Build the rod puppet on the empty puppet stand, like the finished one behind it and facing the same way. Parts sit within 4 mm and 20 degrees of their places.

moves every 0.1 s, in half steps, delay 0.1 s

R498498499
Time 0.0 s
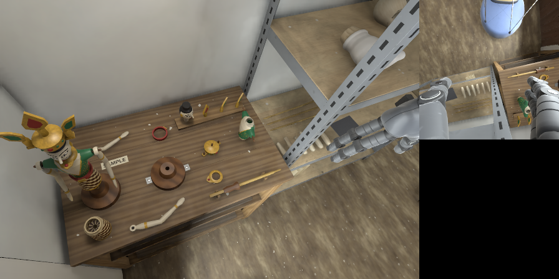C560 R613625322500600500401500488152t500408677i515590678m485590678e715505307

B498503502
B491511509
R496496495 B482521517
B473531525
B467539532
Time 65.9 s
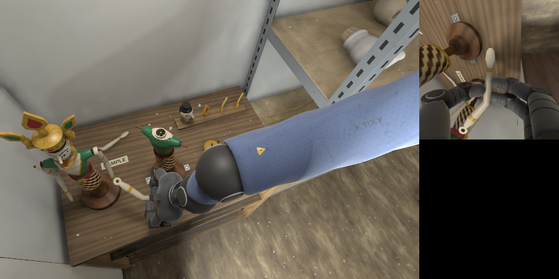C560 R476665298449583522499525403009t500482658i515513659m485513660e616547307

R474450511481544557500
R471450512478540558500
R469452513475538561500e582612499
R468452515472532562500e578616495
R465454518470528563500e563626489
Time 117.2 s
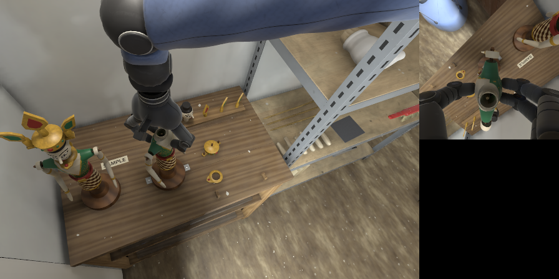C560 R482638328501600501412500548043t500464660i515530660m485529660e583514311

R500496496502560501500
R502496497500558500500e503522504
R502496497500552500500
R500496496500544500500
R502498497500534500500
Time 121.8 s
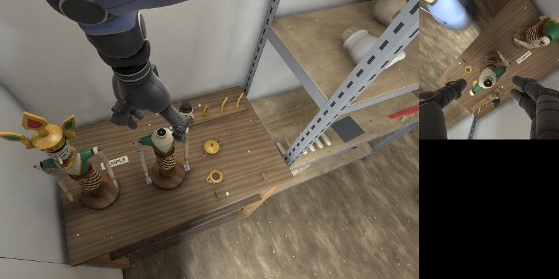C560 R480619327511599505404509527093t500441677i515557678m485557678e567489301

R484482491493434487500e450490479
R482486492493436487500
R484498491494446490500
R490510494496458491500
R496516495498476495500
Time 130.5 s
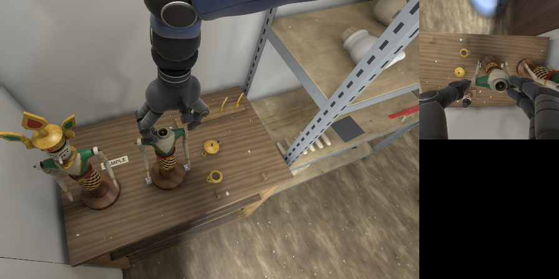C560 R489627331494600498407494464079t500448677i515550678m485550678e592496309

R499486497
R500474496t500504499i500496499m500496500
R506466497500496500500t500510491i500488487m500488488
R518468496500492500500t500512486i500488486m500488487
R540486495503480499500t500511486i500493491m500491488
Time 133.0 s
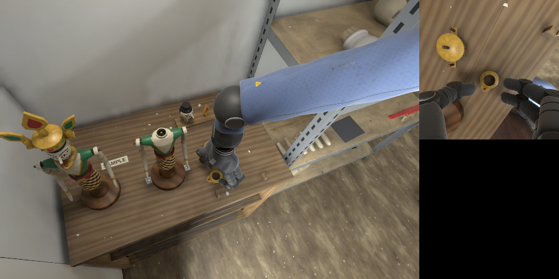C560 R524690328500600500576500435048t500464659i515535660m485534660e610539316

hold
hold
R499498497
hold
hold
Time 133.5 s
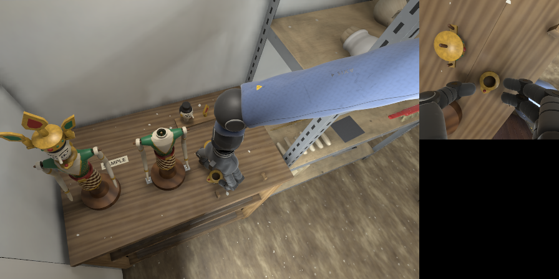C560 R523691328500600501576500435048t500464659i515535660m485534660e611541316

R501504498
R503514499
R501524498
R500528500
R498522499
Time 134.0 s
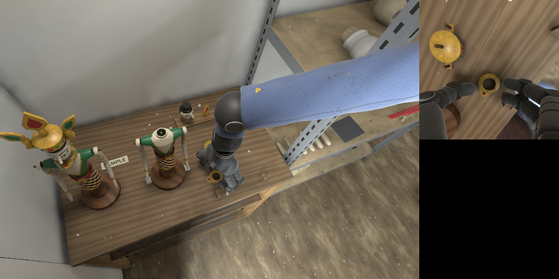C560 R524695328500600500576500435048t500464659i515535660m485534660e610545315

R499514497
hold
hold
hold
R499498497
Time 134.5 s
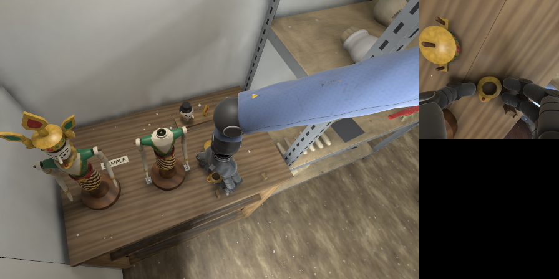C560 R524698328500600501576500435048t500464659i515535660m485534660e610546315

hold
R499500497
hold
R501500498t500505500i500495500m500496500
hold
Rt500504499i500495500m500495500
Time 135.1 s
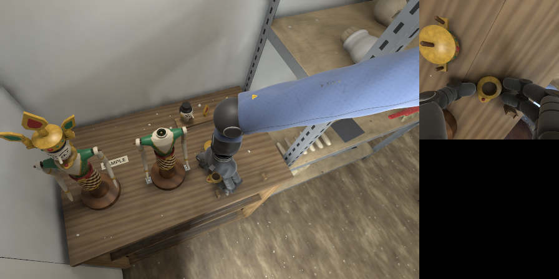C560 R524698328500600500576500435044t500466659i515533660m485533660e610547315

Rt500506499i500495500m500495500
Rt500501500i500495500m500495500
R498498499t500501500i500499500m500499500
Rt500502499i500498499m500498499
R499500497t500503498m500498498
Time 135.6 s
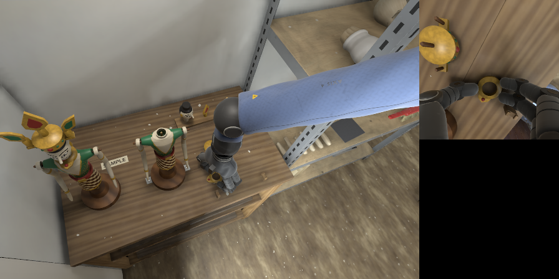C560 R524698328500600501576500435038t500469658i515529660m485529660e610547315

Rt500504499i500497499m500497499
Rm500497499
Ri500497499
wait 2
R499494497
R499486497
R499468497
R497450496
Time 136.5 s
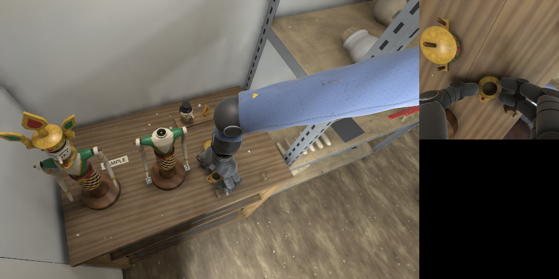C560 R524696328500600501576500435037t500469659i515529660m485529660e610545315

R496424491500494500500
R493404487500484500500
R488390480498472499500e507428499
R483388472498462499500e495420497
R478386465498450499500
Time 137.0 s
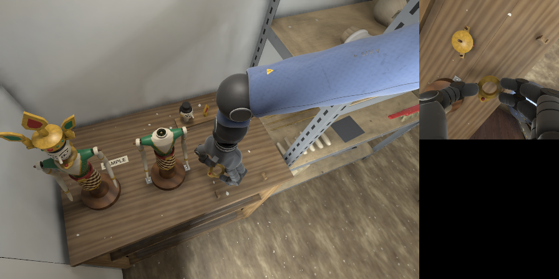C560 R522671324500600501587501451037t500469659i515529660m485529660e614528315

R471386458500442500500
R462388453500436500500
R454392451498434499500e466420488
R446398454498434499500
R436404462498434499500
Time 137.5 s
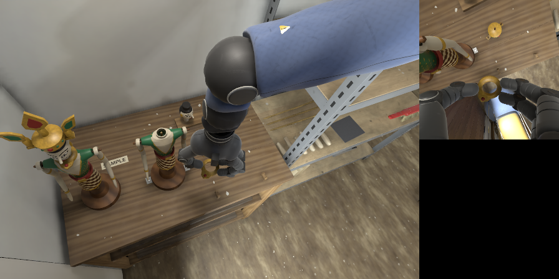C560 R512643313499600501600501506037t500469659i515529660m485529660e608506312

R432416478498440499500
R429430495500448500500
R429444516500452500500e443458484
R432452535500456500500
R434462557500460500500
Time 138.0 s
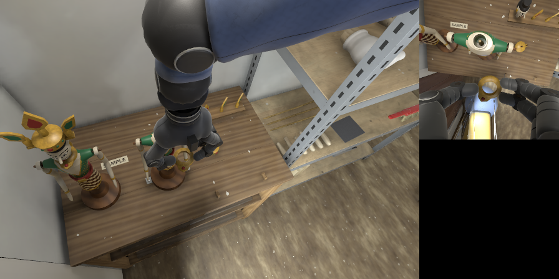C560 R493625314499600500585501553037t500469659i515529660m485529660e592493307

R440474567499464502500
R454488561501472503500
R471500548502482501500
R486510524502490501500
R496514507
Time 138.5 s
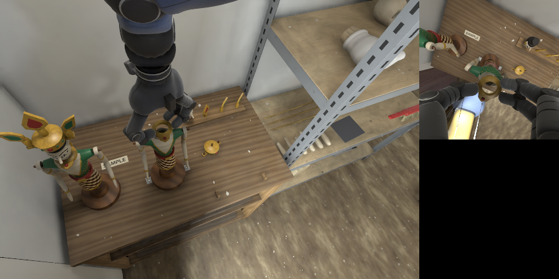C560 R483623329499600499571501571037t500469659i515529660m485529660e582492306

R501510498
hold
R497498496
hold
hold
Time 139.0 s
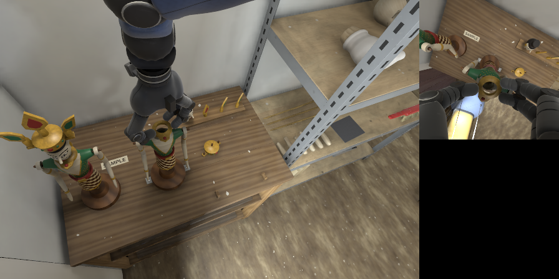C560 R483625329498600500571501571037t500469659i515529660m485529660e582493306

hold
hold
R498500495501496498500
R495502493502494497500
R494506494
R497508496501498498500
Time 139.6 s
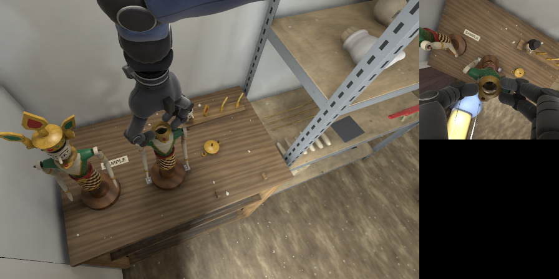C560 R482626328500600500569500573037t500469659i515529660m485529660e579493306

R501508498
R499508497
R499508497
R499508497
R499504497
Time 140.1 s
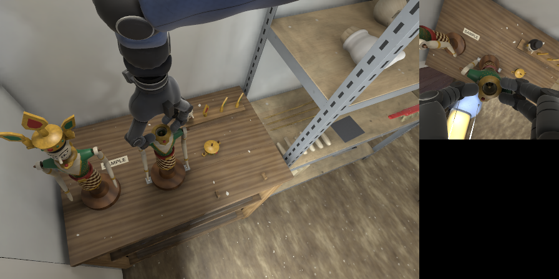C560 R482629328500600500569499573037t500469659i515529660m485529660e579495306

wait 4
R499500497
hold
Ri500496498m500496499
hold
hold
R499500497500500500500t500502499i500497499m500498499
Rt500501500i500499500m500499500
Rt500499500i500501500m500501500
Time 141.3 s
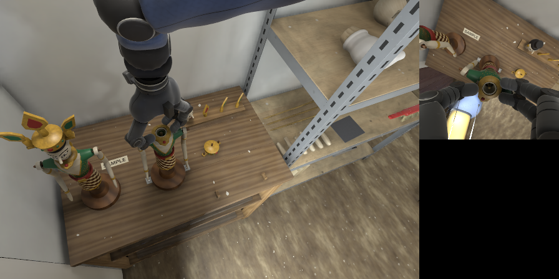C560 R482629328500600500569500573037t500469659i515529660m485529660e579496306

Rt500497500i500503500m500503500
Rt500496500i500504500m500505500
Rt500496500i500504500
Rt500498500
hold
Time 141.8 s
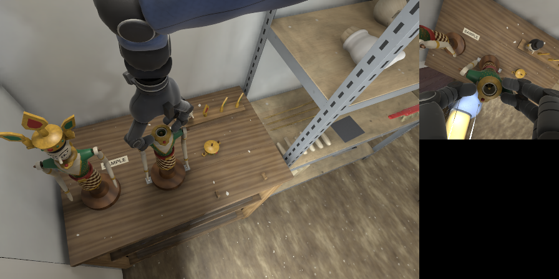C560 R482630328500600500569500573047t500464659i515534660m485534660e579496306

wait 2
R499486497
R500474500
R504464514e501482494
R508462527
R507470532
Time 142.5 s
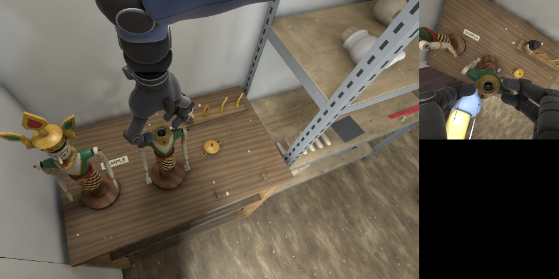C560 R483625331500600500569500573047t500464659i515534660m485534660e580491305

R506482526
R504492514
hold
hold
hold
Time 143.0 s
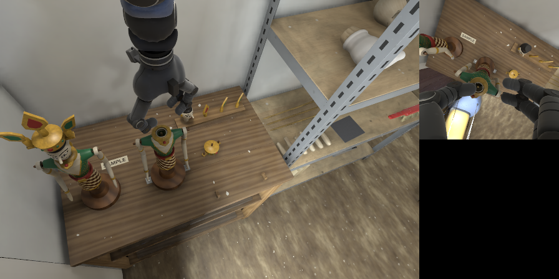C560 R484622335500600500569500573047t500464659i515534660m485534660e580491305

hold
hold
Rt500498502i500502502m500502502
Rt500486512i500514511m500514511
Rt500470519i500535519m500535519
Rt500454515i500542515m500542515
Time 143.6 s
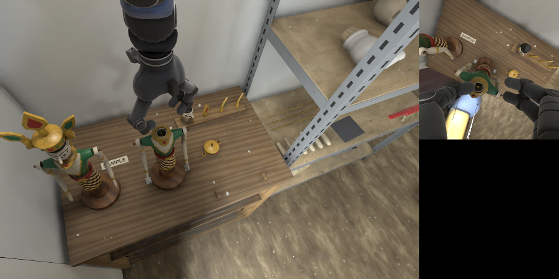C560 R484621335500600500569500573078t500450671i515550673m485551673e580491305

Rt500459505i500535506m500535506
hold
Rt500490498i500511499m500512499
Ri500507499
hold
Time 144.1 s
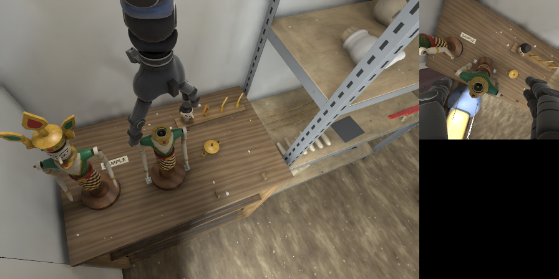C560 R484621335500600500569500573152t500408677i515589678m485590678e580491305

R500492500t500509500i500490500m500490500
R500484504t500512500i500488500m500488500
R503486523500504500500t500511499i500489499m500490499
R509496546500510500500t500509499i500490499m500491499
R516514573500520500500t500507500i500489500m500490500
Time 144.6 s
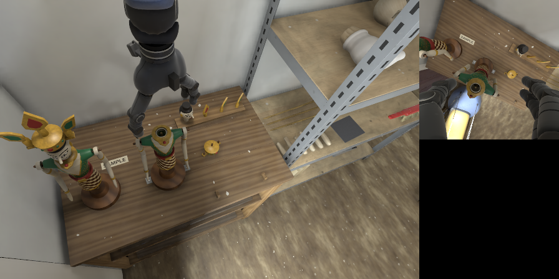C560 R485620341500600500571500571131t500422676i515575678m485576678e581491305

R520532596502530501500t500506500i500488500m500489500e492572523
R521550606503536499500t500506500i500487500m500489500e489588524
R523562607503542499500t500507500i500488500m500489500
R519570598503542499500t500508500i500488500m500489500
R518578586503542499500t500508500i500488500m500489500
